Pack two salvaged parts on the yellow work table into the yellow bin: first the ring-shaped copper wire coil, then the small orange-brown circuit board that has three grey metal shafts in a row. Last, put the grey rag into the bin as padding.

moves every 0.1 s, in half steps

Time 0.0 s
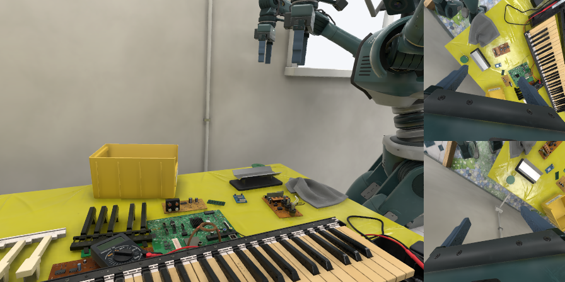C514 R554489520500600499461499408110e615444563 L558494431500600501461501408110e604448372

hold
R500504500 L500504500
R500514500e500514500 L500514500e500514500
R500530500e500530500 L500530500e500530500
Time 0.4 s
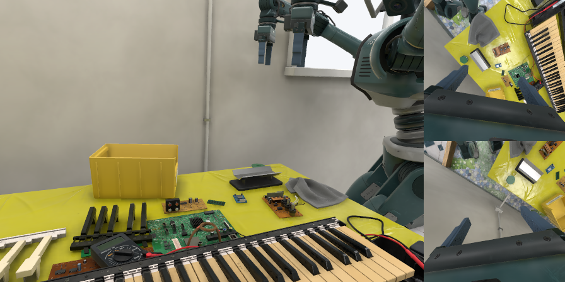C514 R554491520500600499461499408110e614445563 L558497431500600501461501408110e604449372

R500542500e500542500 L500542500e500542500
R500550500e500546502 L500550500e498548498
R500550500e500546502 L500550500e498548498
R500548500e500544502 L500548500e500544500
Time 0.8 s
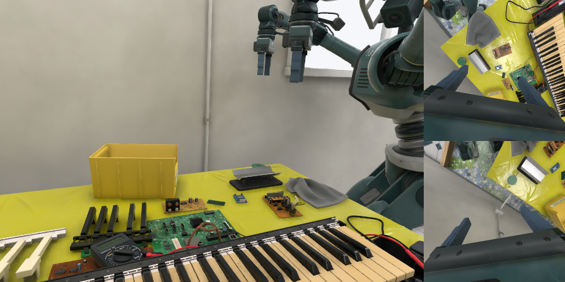C514 R554502520500600499461499408110e614455563 L558507431500600501461501408110e604459372

R500544500e500542500 L500544500e500542500
R500542500e500542500 L500542500e500542500
R500538500e500542500 L500540500e500540500
R500540500e500542500 L500540500e500540500
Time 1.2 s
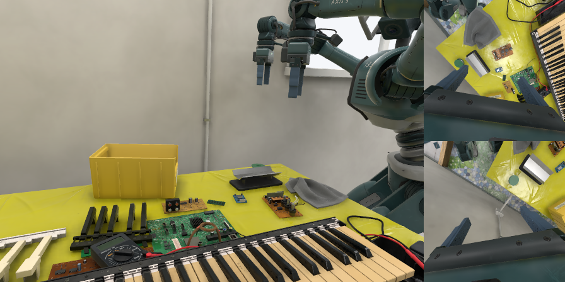C514 R554511519500600499461499408110e614464563 L558516431500600501461501408110e604468372

R500542500e500542500 L500540500e500540500
R500542500e500540500 L500540500e500542500
R500538500e500540500 L500540500e500540500
R500532500e500538498 L500534500e502536502
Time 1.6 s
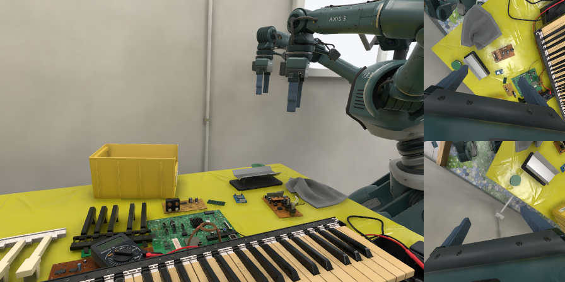C514 R554519520500600499461499408110e614473563 L558525431500600501461501408110e604477372

R500522500e502532496 L500522500e504530502
R500510500 L500508500
hold
hold
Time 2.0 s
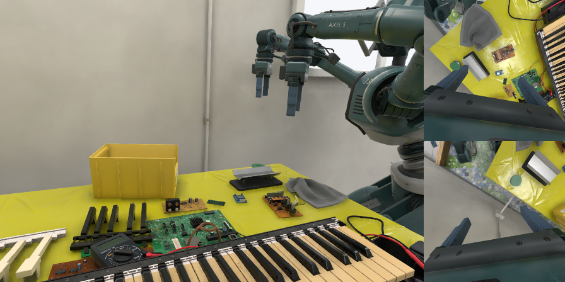C514 R554521520500600499461499408110e615477563 L558527431500600501461500408110e604480372

hold
hold
L487510485502500502460
L473518467502498504460
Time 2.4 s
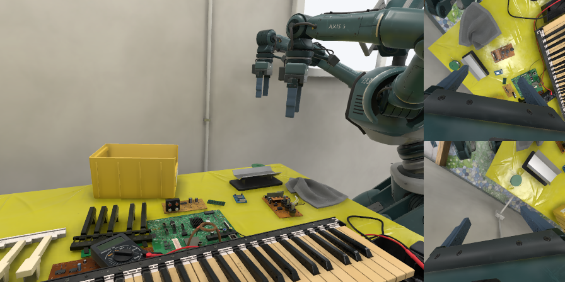C514 R554521520500600499461499408110e614477563 L556528429499600501461501408104e604482371

L457528448503498508460
L446534437503498510460
L440538430505498513466e504572474
L436540428503498512500e516542481
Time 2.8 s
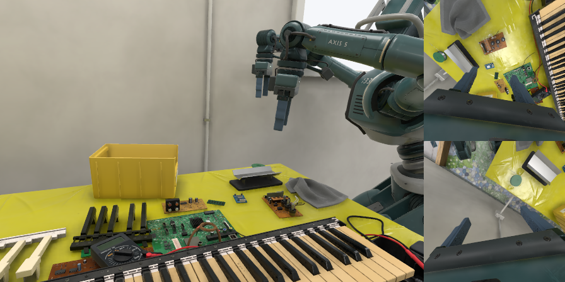C514 R553521520500600499461499408110e615477563 L545535416491600505462501407068e604496366

L437540426503498512500e521516488
L437540424503496512500e521502492
L437538424505496514500
L437538424505498514500
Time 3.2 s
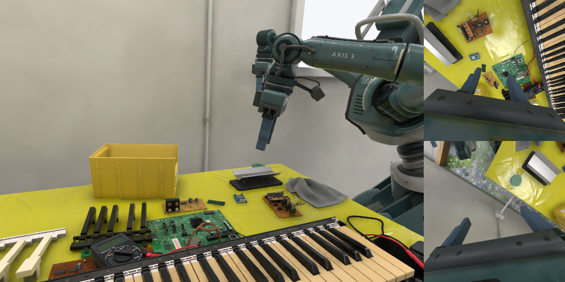C514 R553521520500600499461499408110e615477563 L531544400482598507464501407057e608498364

L437538426505498513500
R500500500 L435540426503496512500
L435540424503496514500
L437538426505498514500
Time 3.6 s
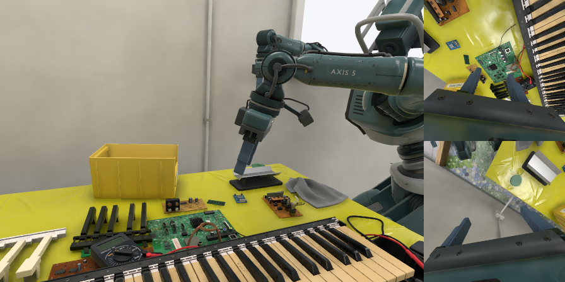C514 R554521520500600499461499408110e615477563 L518552384473596510466500406057e607502363

L436536428505498513500
L440540432505496513500
L451546447503496510500
L463546466
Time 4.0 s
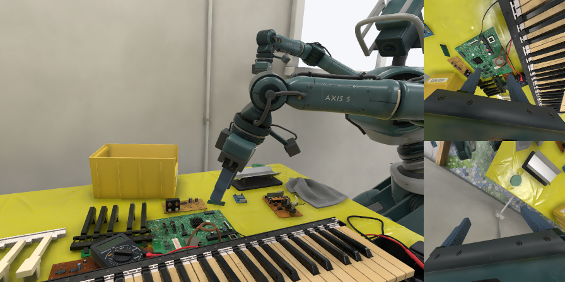C514 R554521520500600499461499408110e615477563 L507561371466593512467501405057e601511365

L477540484500500504500
L488530495
L496516500
hold
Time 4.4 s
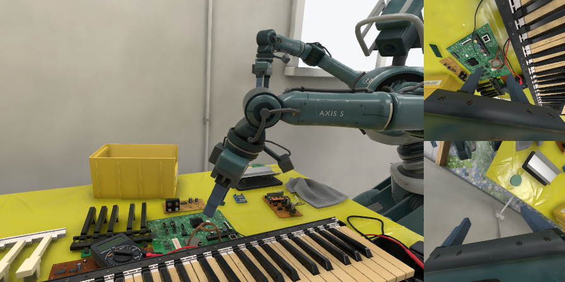C514 R554521520500600499461499408110e615477563 L504567370465593512467500406057e599515366

hold
hold
L496522498
L492544495
L490552497
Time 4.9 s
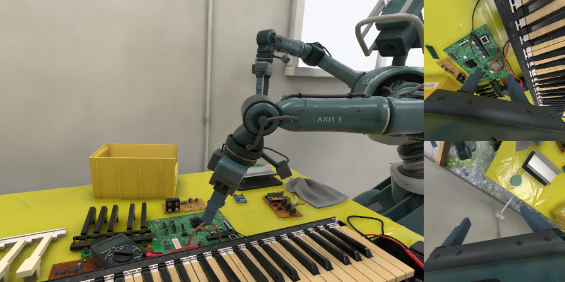C514 R554521520500600499461499408110e615477563 L503571370465593512467500406057e598517366

L490546499500498500500
L490540501
L492530501
L494516501
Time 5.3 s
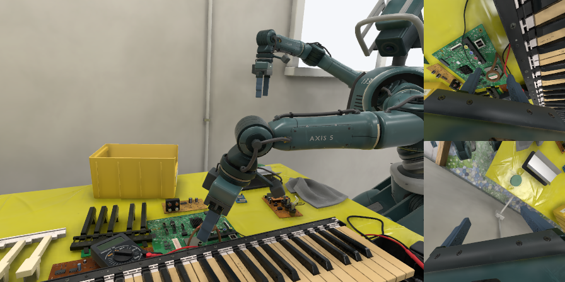C514 R554521520500600499461499408110e615477563 L502579370465593512468500405057e595521368

hold
L500500500
hold
L500500500500500500460
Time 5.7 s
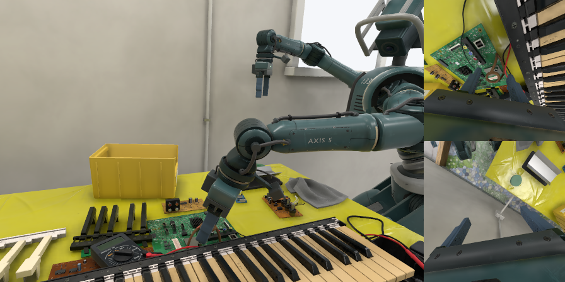C514 R554521520500600499461499408110e615477563 L501581370465593512468500405057e595522368

L500500500500500500460
L500500500500500500460
L500500500500500500460
hold
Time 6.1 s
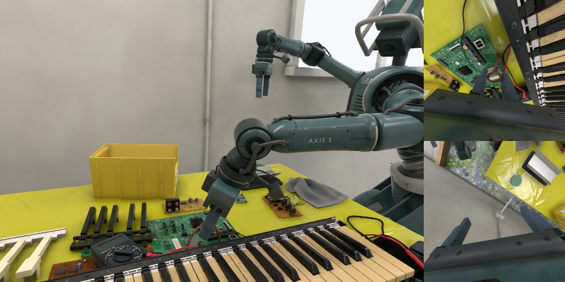C514 R554521520500600499461499408110e615477563 L501580370465593512468500405030e595522368

hold
hold
hold
L500476500
L500450504
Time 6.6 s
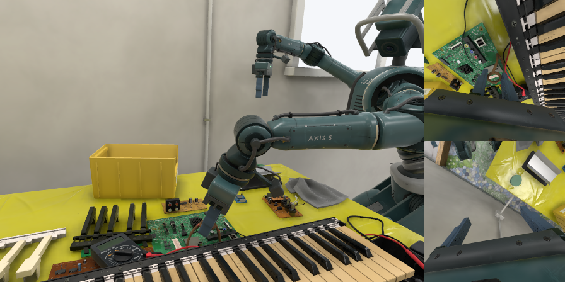C514 R553521520500600499461499408110e615477563 L501577370465593512468500405029e595522368

L495426516500498502500
L485416535502496502500
L472426560502492504500
L464446583503490506500
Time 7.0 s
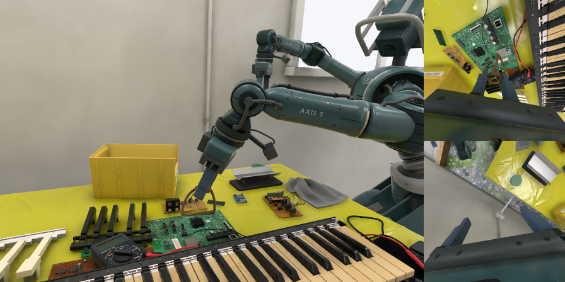C514 R554521520500600499461499408110e615477563 L497562380462592511472500404029e593522369

L459458593503488508500
L457460594503488508500
L457460596503488508500
L457460596505488509500
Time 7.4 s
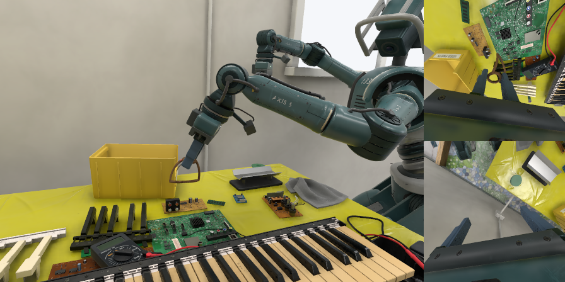C514 R553521520500600499461499408110e615477563 L488553400456589510480501402029e583528378

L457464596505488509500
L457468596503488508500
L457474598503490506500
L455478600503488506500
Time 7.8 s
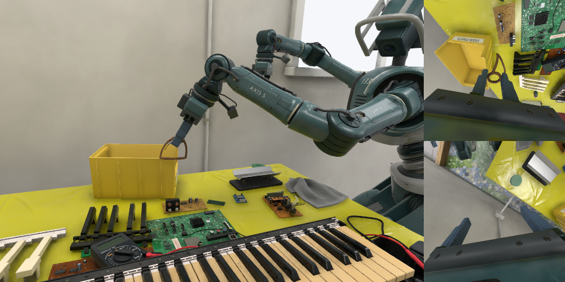C514 R554521520500600499461499408110e615477563 L478546421450586509489504401029e571530391

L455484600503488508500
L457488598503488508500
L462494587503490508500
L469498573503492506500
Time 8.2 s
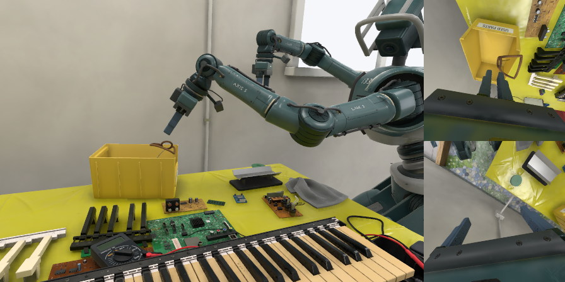C514 R554521520500600499461499408110e615477563 L471544439445584507496505400014e562530407

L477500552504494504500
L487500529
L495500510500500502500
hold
